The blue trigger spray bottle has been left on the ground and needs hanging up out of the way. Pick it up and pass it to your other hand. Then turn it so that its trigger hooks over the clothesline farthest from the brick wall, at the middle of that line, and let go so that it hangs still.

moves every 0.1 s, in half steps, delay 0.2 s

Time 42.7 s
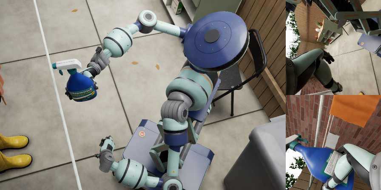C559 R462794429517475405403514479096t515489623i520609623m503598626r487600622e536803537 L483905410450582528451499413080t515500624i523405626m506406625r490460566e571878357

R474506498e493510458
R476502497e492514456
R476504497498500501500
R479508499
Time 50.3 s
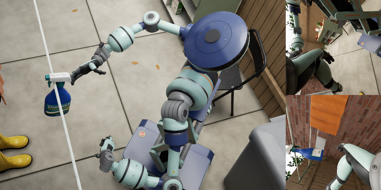C559 R463844477520475405404513477096t515465607i521629608m504630609r487630605e547834569 L483905410450582528451499413080t515500624i523405626m506406625r490460566e571878357

done
